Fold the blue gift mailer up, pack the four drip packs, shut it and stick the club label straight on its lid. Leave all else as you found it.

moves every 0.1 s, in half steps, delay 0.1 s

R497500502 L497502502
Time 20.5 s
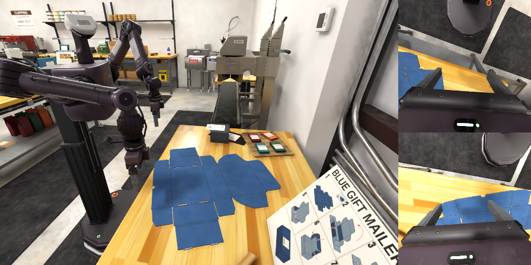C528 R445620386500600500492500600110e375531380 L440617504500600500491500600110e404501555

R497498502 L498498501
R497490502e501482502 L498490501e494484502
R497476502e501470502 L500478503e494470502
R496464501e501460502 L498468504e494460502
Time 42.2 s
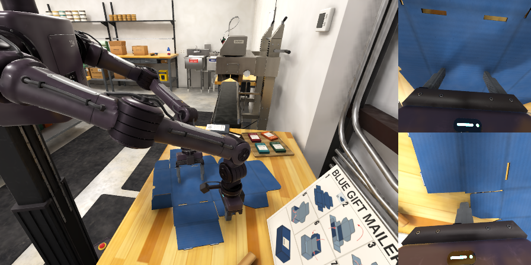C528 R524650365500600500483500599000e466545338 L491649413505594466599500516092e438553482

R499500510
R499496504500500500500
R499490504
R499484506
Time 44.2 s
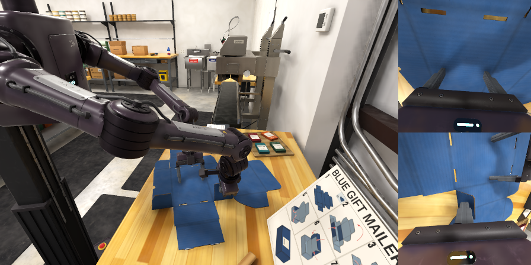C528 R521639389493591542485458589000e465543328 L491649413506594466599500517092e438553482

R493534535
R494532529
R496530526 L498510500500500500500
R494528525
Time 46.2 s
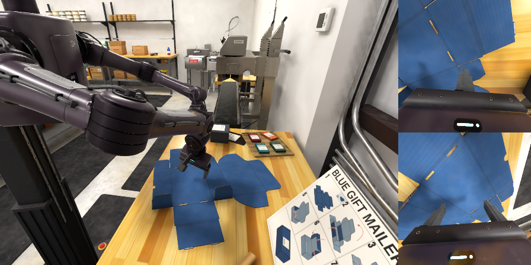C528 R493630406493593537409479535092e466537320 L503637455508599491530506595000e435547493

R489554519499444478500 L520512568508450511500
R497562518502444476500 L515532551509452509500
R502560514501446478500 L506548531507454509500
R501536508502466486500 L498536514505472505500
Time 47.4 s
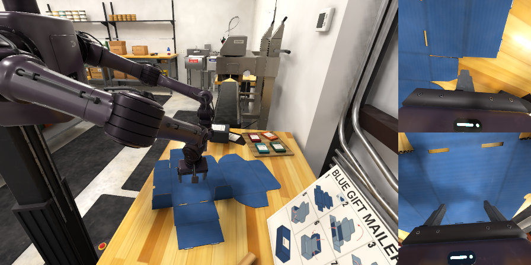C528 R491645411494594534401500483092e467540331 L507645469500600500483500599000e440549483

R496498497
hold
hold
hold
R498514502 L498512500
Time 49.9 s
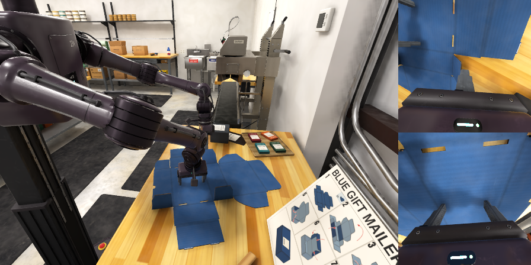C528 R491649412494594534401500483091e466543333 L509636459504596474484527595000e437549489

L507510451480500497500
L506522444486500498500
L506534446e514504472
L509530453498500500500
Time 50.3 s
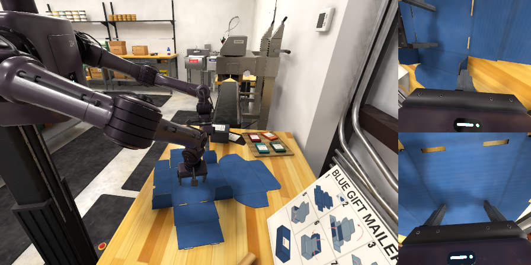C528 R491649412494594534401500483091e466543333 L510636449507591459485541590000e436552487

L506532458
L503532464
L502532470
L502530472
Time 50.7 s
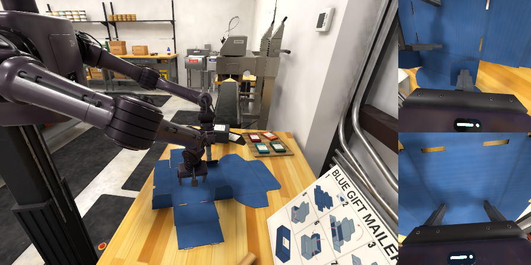C528 R491649412494594534401500483091e466543333 L512642440507591458485542589000e440553478

L502526474
L500516484
L501508494
hold
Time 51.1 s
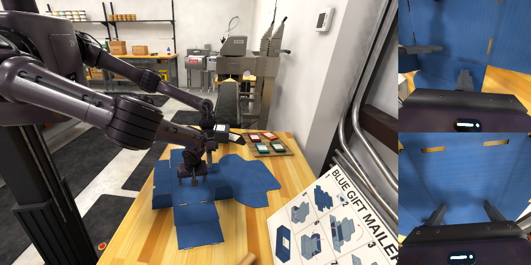C528 R491649412494594534401500483091e466543333 L513648435507591458485542589000e442554471

hold
L497460508504500501500
L492420515510500501500
L480408525514500500500
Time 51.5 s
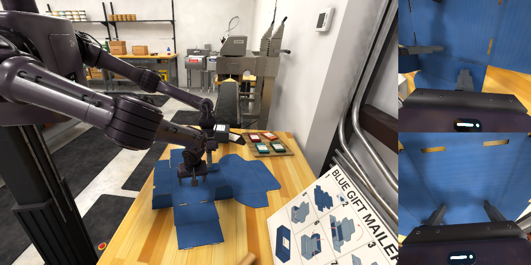C528 R491649412494594535401500483091e466543333 L513644435506591460485541590000e441553474

L464420527516500502500
L439452531516500504500e472482565
L416484534514500502500e459486573
L405504539514500502500e453484572
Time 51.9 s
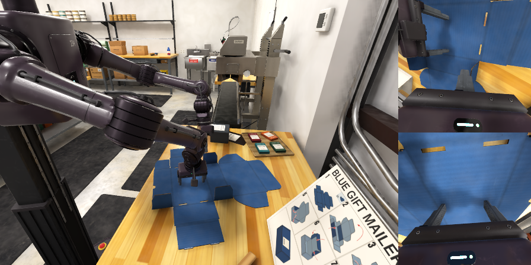C528 R491649412494594534401500483091e466543333 L505627441505595470484530594000e435550490

L403508538514500504500e458472565
L401510538514500504500e457476556
L404510536512500504500e452484550
L404512536512502504500
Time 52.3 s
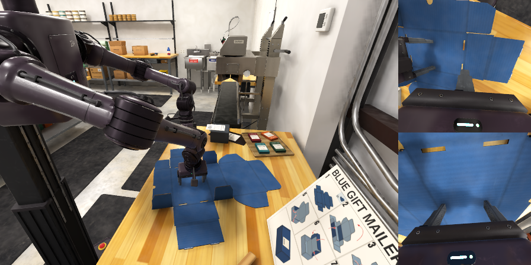C528 R491649412494594534401500483091e466543333 L484628449504598481483520597000e423547506

L406514537514502504500
L408526535516500504500
L418540532516500502500
L440564525514500502500
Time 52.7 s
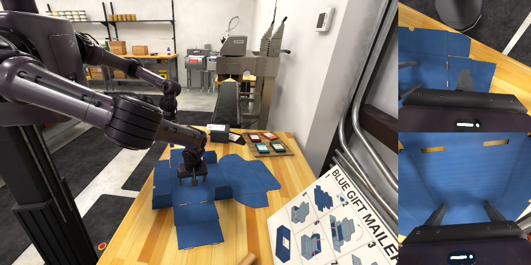C528 R491649412494594534401500483091e466543333 L463631457502600491483509598000e411546514

L463580517512500502500
L483556508508500501500
hold
L500502498
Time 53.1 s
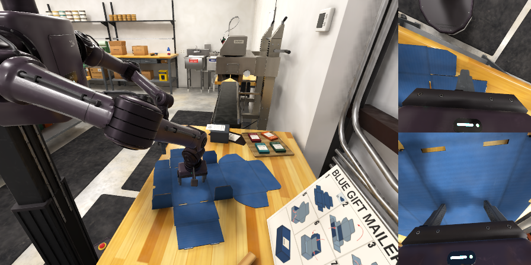C528 R491649412494594534401500483091e466543333 L453645462500600500483501599000e408550514

hold
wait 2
L502502498
hold
hold
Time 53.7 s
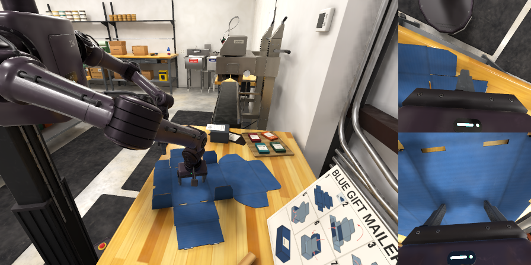C528 R491649412494594534401500483091e466543333 L454645461500600500483500599000e408550513

hold
L501514496
R498510498 L501524492
R500510498 L501528490
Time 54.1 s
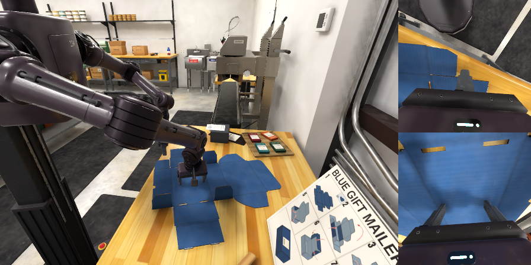C528 R491649412494594534401500483091e466543333 L454647461500600500483500599000e408550513

L503526490
L502516486
L503506482
L502500488
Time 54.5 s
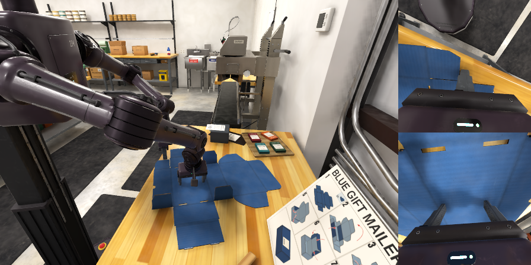C528 R491649412494594534401500483091e466543334 L455650459500600500483500599000e410553511

L501496496
L501490494
L501484494
L501478492e512482504
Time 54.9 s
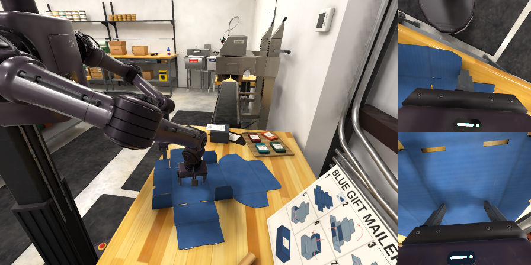C528 R491649412494594534401500483091e466543334 L455649458500600500483500599000e410553510

L502474488
L502472484494500499500
L503472480486500498500
L505474477480500497500
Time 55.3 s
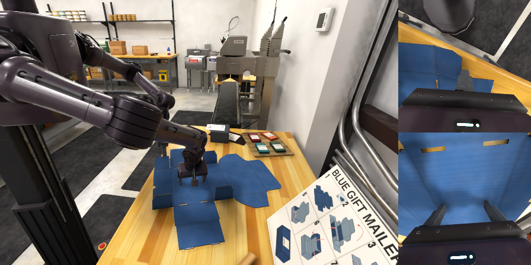C528 R491649412494594534401500483091e466543334 L455643456500600498483502599000e411551511

L506476475478500497500
L504480470474500496500
L507482467473500494500
L508484463471500494500
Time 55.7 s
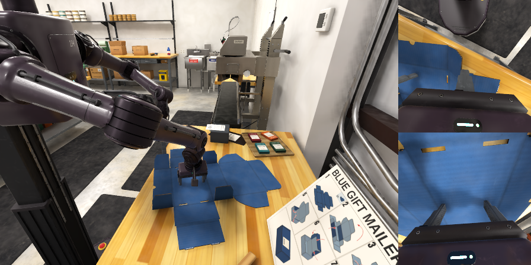C528 R491649412494594534401500483091e466543334 L456637452503598481483519597000e406548515

L508488461471500494500
L509500455476500496500
L507510451480500497500
L508524447486500498500
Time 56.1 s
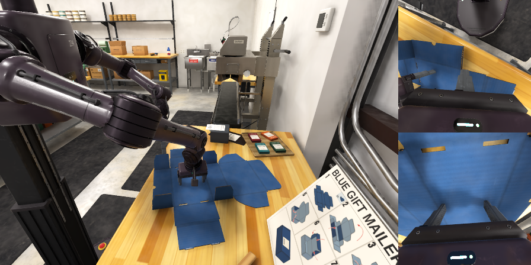C528 R491649412494594534401500483091e466543334 L457633444506593463485538591000e402547517

L508532447492500499500
L509528451
L504532458
L503534464
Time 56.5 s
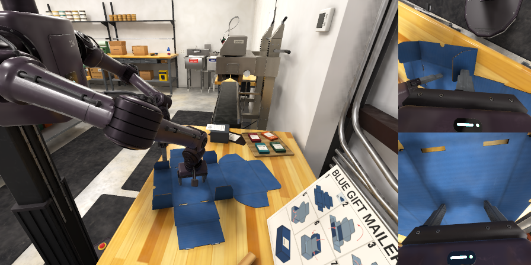C528 R491649412494594534401500483091e466543334 L459640433507590458485543589000e405553513

L504532470
L504530472
L504526472
L501516482
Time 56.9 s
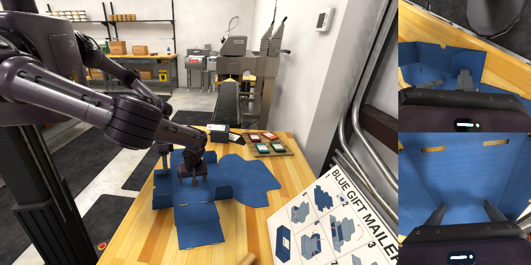C528 R491649412494594534401500483091e466543334 L460646427507591458485543589000e408558508

hold
L500504500e508490503
hold
hold
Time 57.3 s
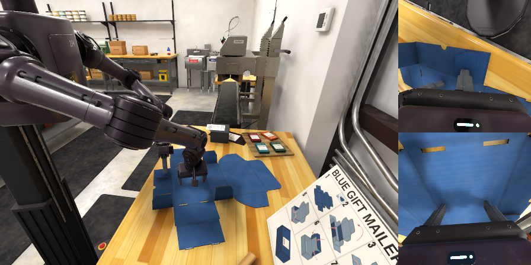C528 R491649412494594534401500483091e466543334 L460648425507590458485543589000e409559507

L499480506511498492510
L496456512523496483507
L496446512525494481500
L496446512525494481509
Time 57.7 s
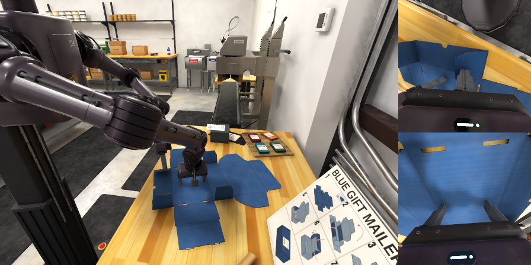C528 R491649412494594534401500483091e466543334 L460641427515594468486534593008e409557509

L496448512527496482500
L496452514527496482513
L491464519527496482500
L484480524525494481540e520496491
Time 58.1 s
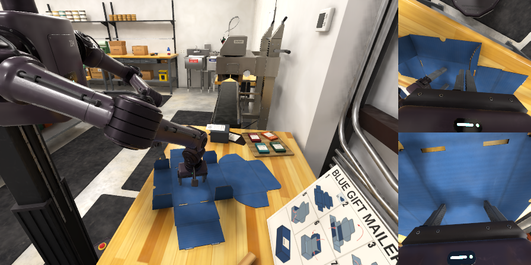C528 R491649412494594534401500483091e466543334 L459629430529595488486517598008e410555509

L477500533525494481500e509500495
L472516536525496483500e498504498
L480516523516498490500e496504499
L493510509e500502498
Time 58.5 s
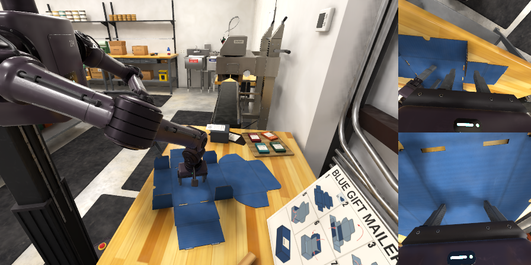C528 R491649412494594534401500483091e466543334 L454629437541591506484501599044e411555509

hold
L500506500
hold
L498510500
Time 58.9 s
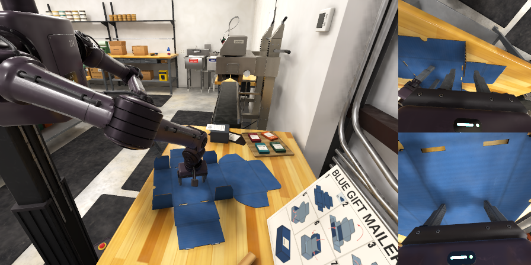C528 R491649412494594534401500483091e466543334 L454629437542591507483500599044e411555508

L498528500
L498550500
L498558502
L496558501
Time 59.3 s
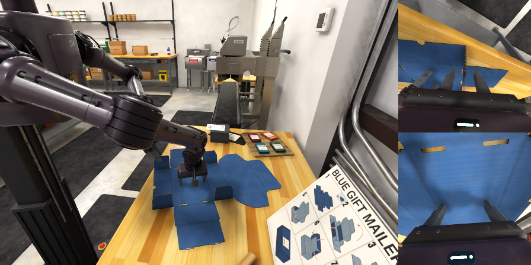C528 R491649412494594534401500483091e466543334 L453636437541591507483500599044e411555509

L496556499
L496552499498500500460e515494494
L498534498498500500460
L499514496500500500460
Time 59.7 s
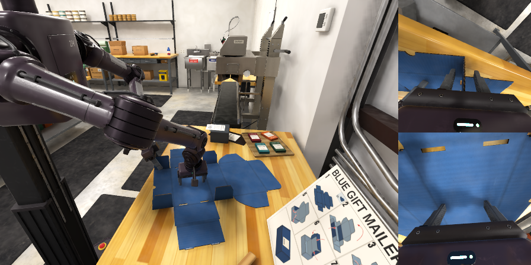C528 R491649412494594534401500483091e466543334 L453646437541591507483500599044e414554508

L498504498
L498502500500500500470
hold
hold
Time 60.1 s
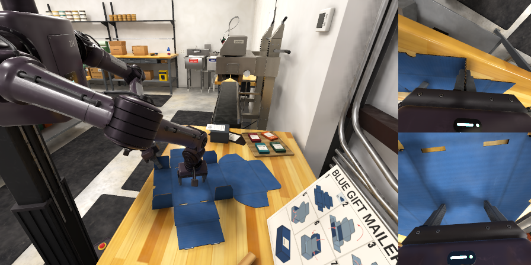C528 R491649412494594534401500483092e466543334 L453647437541591507483500599003e415554507

hold
hold
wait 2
R501470494498500490460e509466479 L502498500498500514500
R503430490499502482460e511442453 L504494501496500530500
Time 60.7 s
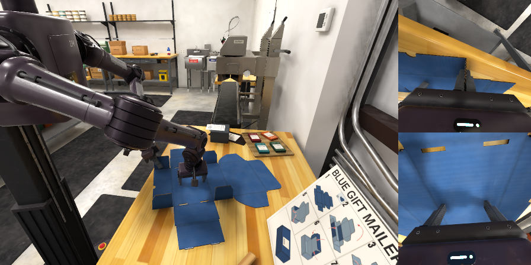C528 R491649412494594534401500483092e466543334 L453647437541591507483500599002e414554507

R503408490501502478460 L504492503495500536500e503524478
R496410489499500478500 L502492502494498538500
R477418493500500476460 L502492500494498540500
R454434493500502476473 L504492501494500540500e551488471
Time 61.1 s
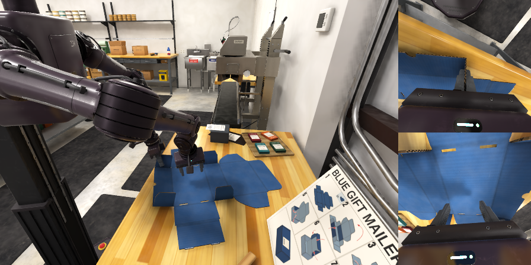C528 R492631410509594534402515484063e468532323 L455644437519598503483501599002e414559504

R432462496500502476500 L506494501494500540500e559474472
R417484498499500478500 L508494501494500538500e559470470
R409496499499500480500e501500506 L508496501494500538500e555470468
R409498499499502480500e505506519 L508496501494500540500e556470462
